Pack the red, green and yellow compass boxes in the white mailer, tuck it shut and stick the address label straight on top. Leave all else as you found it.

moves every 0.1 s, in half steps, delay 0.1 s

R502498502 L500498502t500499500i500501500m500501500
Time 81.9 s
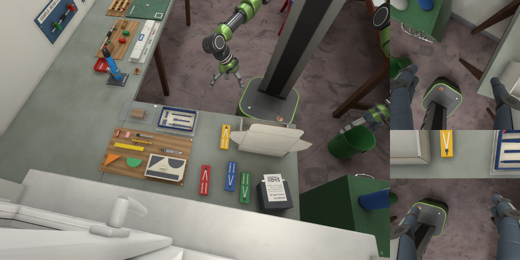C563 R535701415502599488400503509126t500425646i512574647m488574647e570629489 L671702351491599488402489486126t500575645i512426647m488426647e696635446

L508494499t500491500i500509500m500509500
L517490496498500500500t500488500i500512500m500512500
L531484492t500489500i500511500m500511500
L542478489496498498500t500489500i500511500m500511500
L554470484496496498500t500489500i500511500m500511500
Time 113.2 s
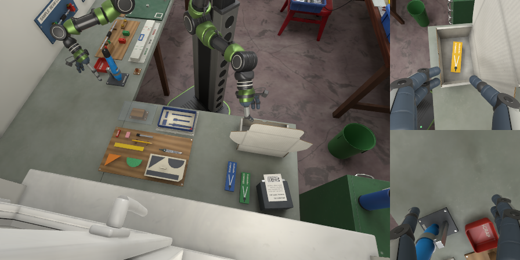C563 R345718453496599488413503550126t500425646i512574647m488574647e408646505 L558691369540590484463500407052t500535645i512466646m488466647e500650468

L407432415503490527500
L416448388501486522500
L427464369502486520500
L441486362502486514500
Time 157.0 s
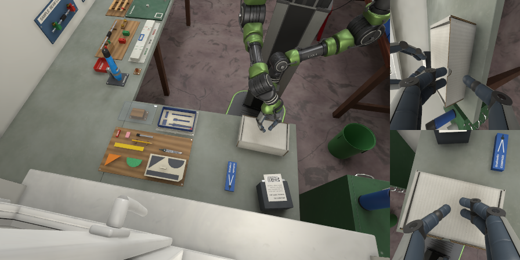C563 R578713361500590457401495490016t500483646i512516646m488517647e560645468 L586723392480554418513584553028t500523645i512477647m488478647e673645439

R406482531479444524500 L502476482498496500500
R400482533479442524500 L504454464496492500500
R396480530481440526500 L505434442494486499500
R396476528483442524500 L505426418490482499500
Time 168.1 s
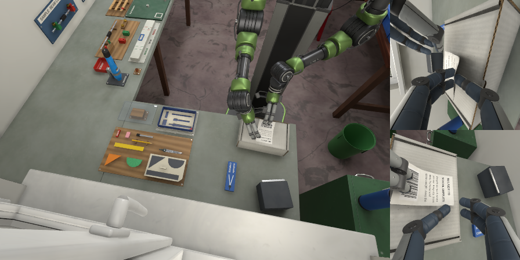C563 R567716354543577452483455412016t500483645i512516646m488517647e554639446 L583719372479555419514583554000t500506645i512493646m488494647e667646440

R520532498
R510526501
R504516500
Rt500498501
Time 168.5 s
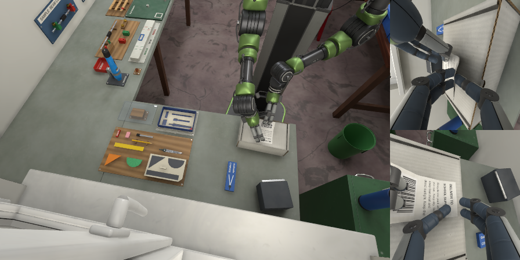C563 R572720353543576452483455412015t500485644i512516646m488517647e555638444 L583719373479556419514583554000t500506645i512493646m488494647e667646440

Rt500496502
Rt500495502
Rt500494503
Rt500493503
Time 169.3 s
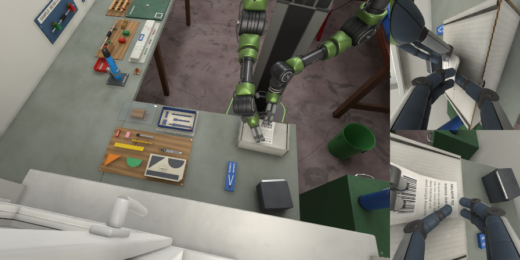C563 R572721353544576452483455412013t500486644i512516646m488517647e555638443 L583719373480556419514583554000t500507645i512492646m488493647e667646440

Rt500490504 Lt500504500i500496500m500496500
Lt500509500i500492500m500492500
Rt500490504 Lt500510500i500494500
Rt500489504 Lt500509499
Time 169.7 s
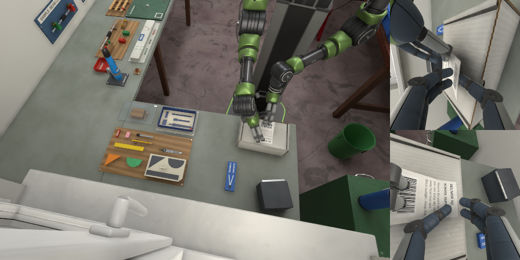C563 R572720352544576452483455412014t500485645i512516646m488517647e555638443 L583719373479556419514583554010t500514646i512487646m488487647e667646440

hold
Rt500489503 Lt500503500
Rt500489503 L503498506t500501500
Rt500488503 L503498510
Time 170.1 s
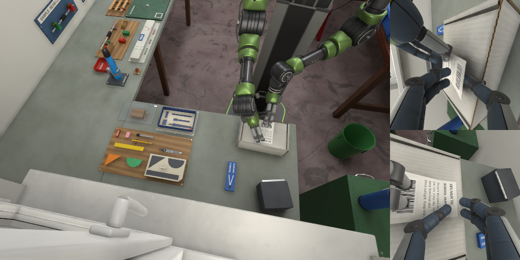C563 R572720352544576452483455412015t500485645i512516646m488517647e555638443 L583719372479555419514583554020t500521645i512484646m488484647e667646440

L504500515t500499500
Rt500488503 L506500517t500498500
Rt500488503 L506500519t500497500
L506498517
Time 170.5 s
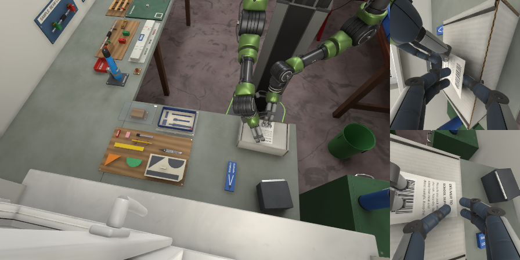C563 R572720352544576452483455412016t500484645i512516646m488517647e555638443 L583719373479555419514583554018t500520646i512484646m488484647e668646440

R502512502 L506498517t500498499
L506498515t500498499
L506500515
L506500515t500498498
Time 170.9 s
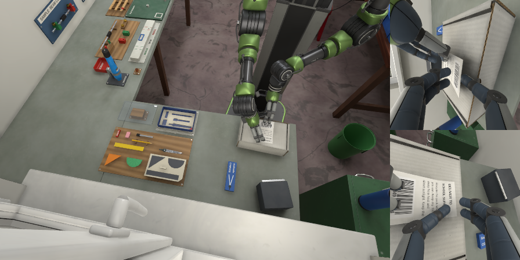C563 R572720352544576452483455412016t500483645i512516646m488517647e555638443 L583719375479555419513583553017t500518646i512484646m488484647e668646440

L506498515
L506498517
L506498517
Lt500501501
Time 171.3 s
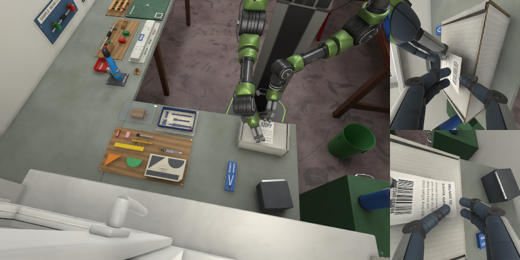C563 R572720352544576452483455412017t500483645i512516646m488517647e555638443 L584719377479555419514583554015t500516644i512484646m488484647e669646440

Rt500489504 L502500504
L502500504
L503500508
L503500508
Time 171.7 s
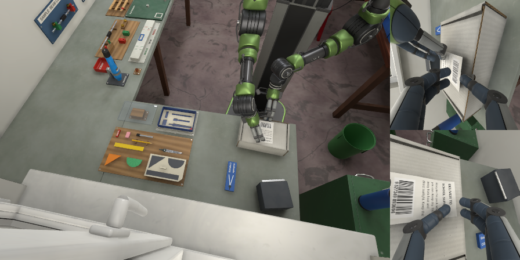C563 R572720352544576452483455412016t500483646i512516646m488517647e555638443 L584719378479556419514583554016t500517645i512484646m488484647e670646441

Rt500488503 L503500512
L502500514
L504500517
L506500519
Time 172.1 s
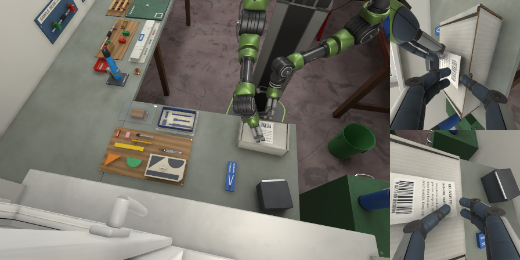C563 R572720352544576452483455412016t500483646i512516646m488517647e555638443 L584719380479556419514583554016t500517646i512484646m488484647e671645441

L506500517
L505500513
hold
hold
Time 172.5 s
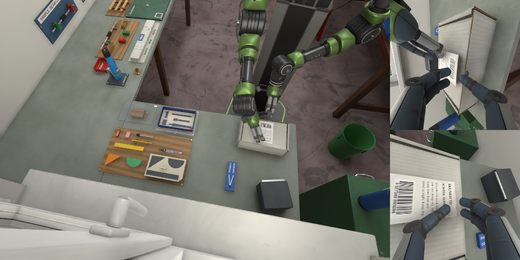C563 R572720352544576452483455412016t500483646i512516646m488517647e555638443 L585719382479556419514583554016t500517646i512484646m488484647e672645441

L500500500
hold
hold
hold
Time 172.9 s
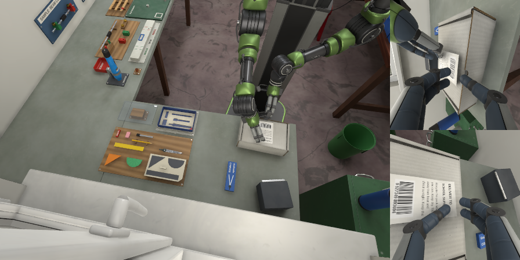C563 R572720352544576452483455412016t500483646i512516646m488517647e555638443 L585719383479556419514583554016t500517646i512484646m488484647e672645441

hold
L500500498
hold
hold
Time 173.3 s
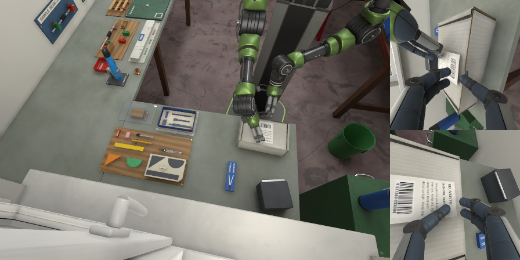C563 R572720352544576452483455412016t500483646i512516646m488517647e555638443 L585719382479556419514583554016t500517646i512484646m488484647e672645441

hold
L516488504
R502512504 L534474506
R504502504 L558460507
R507492509t500488503 L574450504
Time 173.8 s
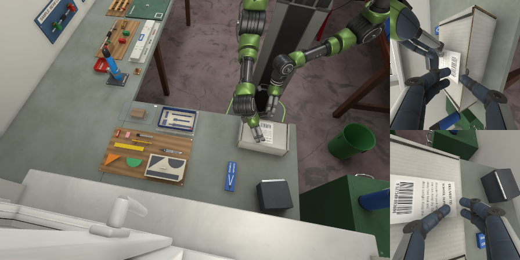C563 R572720352544576452483455412016t500483646i512516646m488517647e555638443 L587717383479556419514583554016t500517646i512484646m488484647e675645441

R524486523 L595444499
R540488541 L609440494
R541500543t500494501 L616440493
R532514536t500498500 L607444494
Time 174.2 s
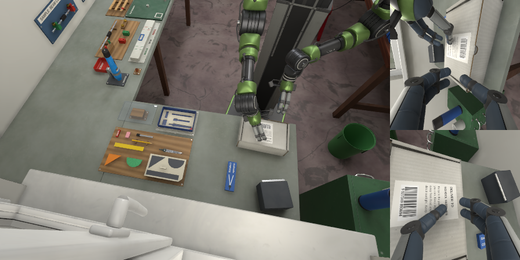C563 R576719355543577452483455412026t500474648i512516646m488517647e557641449 L603708382479556420514583554016t500517646i512484646m488484647e692640450

R518522520t500501499 L587456494
R509526511t500502499 L563468493
Rt500499500 L539482494
Rt500498501 L519490496
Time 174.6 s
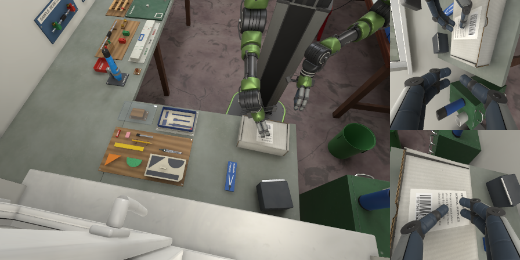C563 R579720359543576452483455412019t500481645i512516646m488517647e558641451 L616701381479556420514583554016t500517646i512484646m488484647e698636458

R500502500
R502490504
R507484527t500495503
R512484552
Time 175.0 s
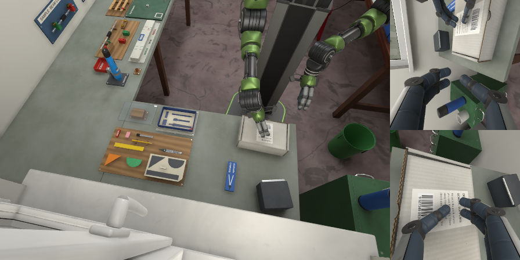C563 R579720359543577452483455412017t500482645i512516646m488517647e558641451 L618700381479556420514583554016t500517646i512484646m488484647e699636460

R513498558t500500501
R510512550t500503499
R507522529t500504498
R503522512
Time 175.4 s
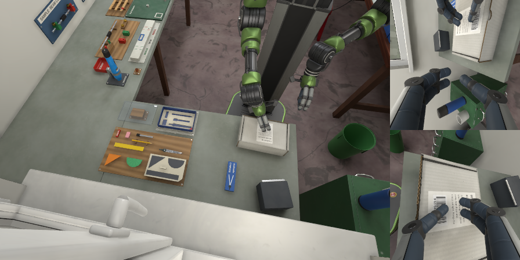C563 R581720366543577452483455412019t500480647i512516646m488517647e559644460 L618700381479556420514583554016t500517646i512484646m488484647e699635460

R500516504
R498510500t500498501
R498498500t500496502
R498484498t500495503
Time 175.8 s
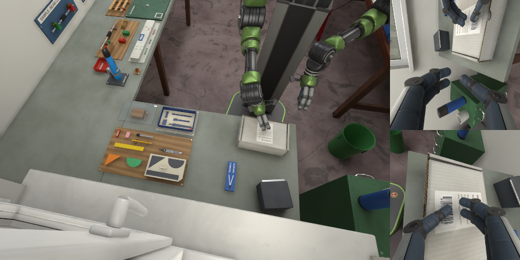C563 R582722368544576452483455412013t500487643i512516646m488517647e559644461 L618700381479556419514583554016t500517646i512484646m488484647e699635460

R498464498t500494503
R498450500
R500456502t500499500
R500472504t500501499
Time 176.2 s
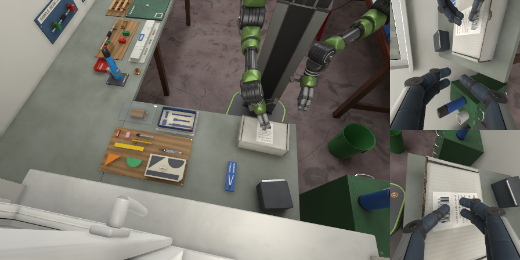C563 R581717368543576452483455412018t500481646i512516646m488517647e559644462 L618700380479556420514583554016t500517646i512484646m488484647e699636460

Rt500502499
hold
hold
L500500502
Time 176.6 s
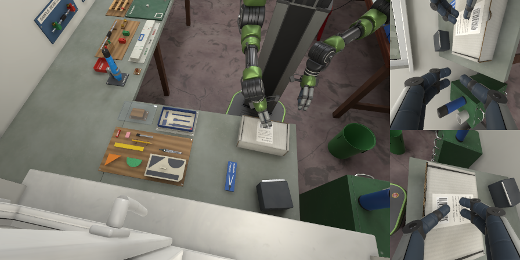C563 R581714368543576452483455412017t500483646i512516646m488517647e559644463 L618700381479556420514583554016t500517646i512484646m488484647e699636460

hold
hold
L502500504
hold
hold
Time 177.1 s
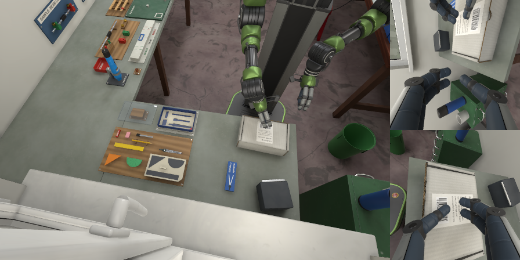C563 R581714368543576452483455412017t500483646i512516646m488517647e559644463 L618700381479556420514583554016t500517646i512484646m488484647e699635460

L500498504
hold
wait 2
R495486507500502500500t500492500i500508500m500508500 Lt500508500i500491500m500492499
R484474514498504498500t500483500i500517500m500516500 Lt500517500i500483500m500483499
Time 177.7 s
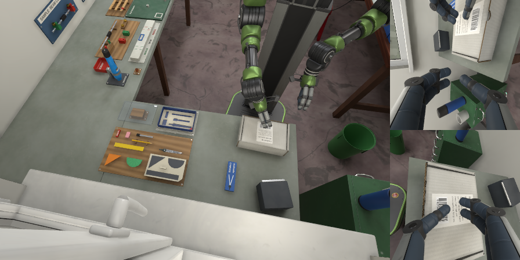C563 R581714368543576452483455412017t500483646i512516646m488517647e559644463 L618700381479556420514583554017t500517646i512484646m488484647e699635460

R467464528497510494500t500476500i500524500m500523500 Lt500523500i500476500m500476500
R447464544495516491500t500474500i500527500m500527500 Lt500526500i500473500m500473500
R424462564493524487500t500478500i500522500m500523500 Lt500522500i500477500m500477500
R405460578492530483500 Li500486500
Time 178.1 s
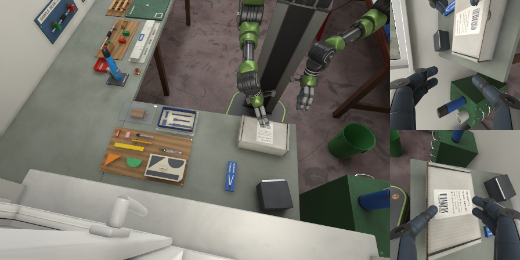C563 R575709372543574448477454414071t500455646i512543647m488543647e559645469 L618700381479556420514583554070t500544646i512457647m488457647e699635460

R391456586492532481500
R389454590490534481500 Lm500498500
R393456586490532481500
R405460578492530483500
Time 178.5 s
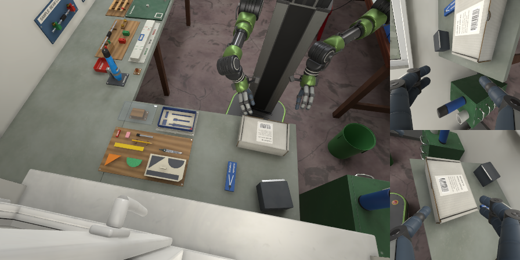C563 R558702385540567438458454422090t500446646i512552647m488553647e561646483 L618700381479556420514583554089t500554646i512448647m488447647e699635460

R422468564493524487500
R442476548495518489500
R465486528
R482494514498506498500
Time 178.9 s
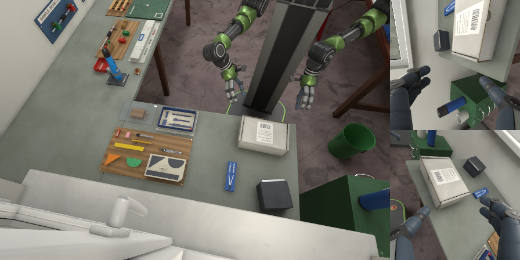C563 R546697395536562430444455430090t500446646i512552647m488553647e567645490 L618700381479556419514583554090t500554646i512448647m488447647e699635460

hold
hold
hold
hold
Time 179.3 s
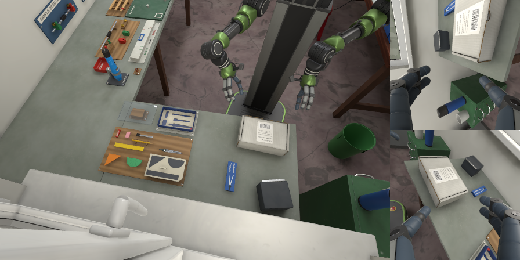C563 R545696396536561429443455432090t500446646i512552647m488553647e568645490 L618700381479556420514583554090t500554646i512448647m488447647e699635460

hold
hold
hold
hold
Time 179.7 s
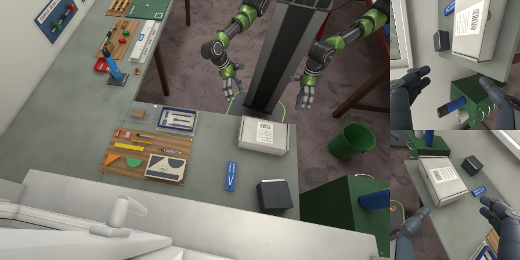C563 R545696396535561430443455432090t500446646i512552647m488553647e568645490 L618700381479556419514583554090t500554646i512448647m488447647e699635460

hold
hold
hold
hold
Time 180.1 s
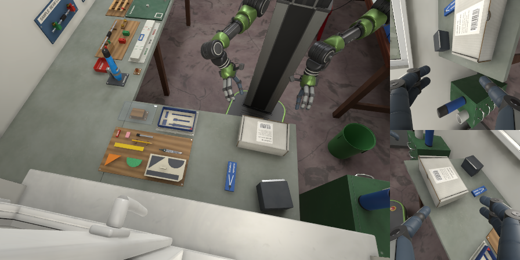C563 R545696396535561430443455432090t500446646i512552647m488553647e568645490 L618700381479556419514583554090t500554646i512448647m488447647e699635460

done
